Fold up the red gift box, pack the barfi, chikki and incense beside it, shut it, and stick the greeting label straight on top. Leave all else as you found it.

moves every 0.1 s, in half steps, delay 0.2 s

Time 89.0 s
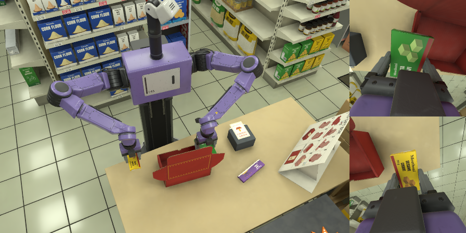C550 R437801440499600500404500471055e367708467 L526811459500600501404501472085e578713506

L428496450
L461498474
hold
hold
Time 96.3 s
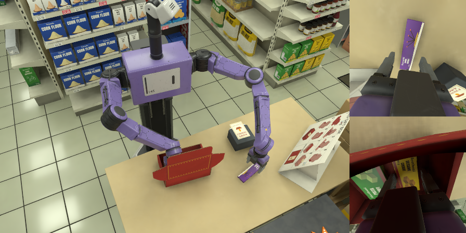C550 R488836443500600500404500473069e425725447 L595825440500600499438500579069e592736518

L498538501
L499528502
L500516500
hold
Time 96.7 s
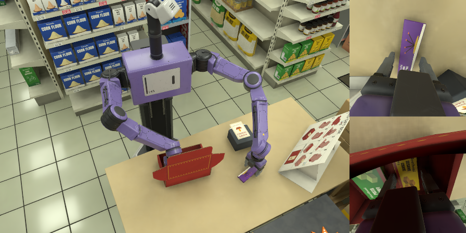C550 R488836443500600500404500473069e425725447 L594836441500600500439500579069e590741515

L500502500
hold
L500498500500500500492
hold
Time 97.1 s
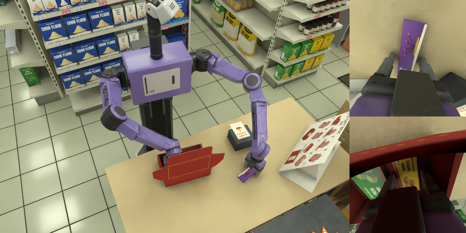C550 R488836443500600500404500473069e425725447 L594837441500600500439500579069e590741515

hold
L498500501500500500492
hold
L500500500500500500492
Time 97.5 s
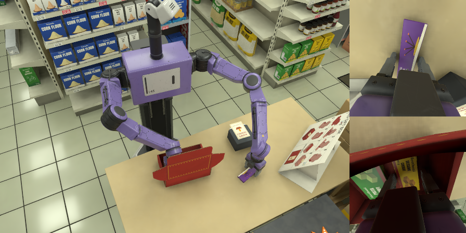C550 R488836443500600500404500473069e425725447 L594837441500600500439500579052e590741515

L500500500
L500500500500500500492
hold
L500500500500500500492
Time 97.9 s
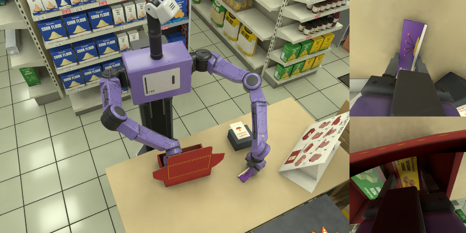C550 R488836443500600500404500473069e425725447 L594837441500600500439500579044e590741515

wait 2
R500454500 L500454500
R499408498e471442506 L498408501e518460526
R498370499e460422511 L495372504e523444537
R494364502500498500497e452422516 L485368515e522444542
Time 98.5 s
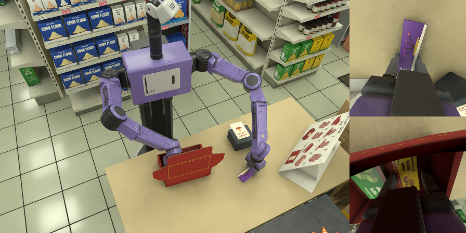C550 R488835443500600500404500473069e425724447 L594836441500600500439500579043e590741515

R487376497499492496500e445430518 L459390532502504499500e522450550
R479396493496486493494e434444517 L432422553502510501500
R474420489492476486500 L409458569502514501500
R470440488488470480495 L398482581502514501500
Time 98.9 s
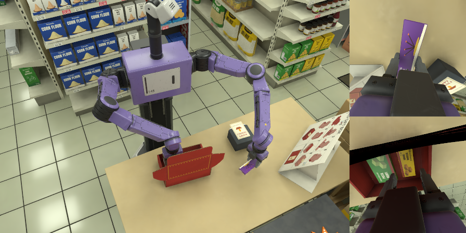C550 R487813442501600499404501472066e417711449 L592815443500600499439501580043e594731522

R467452486487464477500 L392496587502514499500
R465458485487462477494 L389500585502514499500
R462462484487462477500e393518518 L385502580501514502500e508500529
R462464484487462477495e390528523 L383500572501514502500e503500512
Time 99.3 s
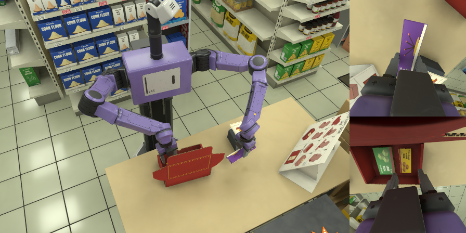C550 R482801440512599494410508456055e402706452 L576810455501600499446501584043e597727532

R460464484487462475500 L376502554502514501500e495494483
R460462484487462475494 L371502530502516501500e480490445
R458462485487462475500 L368502498502516501500
R460462484487462477495 L370502472500516500500
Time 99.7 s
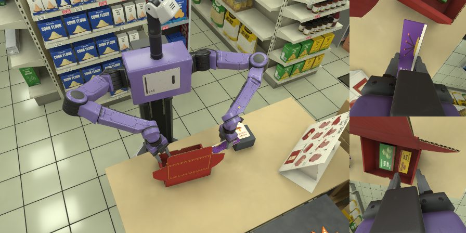C550 R475793437530595491427517434038e379712457 L553810468500600499454501589043e597726532

R460462484485462477500 L374500450500514500500e436486385
R461462486485462477494 L377500441498514501500e427494388
R459462489485462475500 L378500437499514502500e421502396
R459460489487462475495 L378502437499514502500e412502402
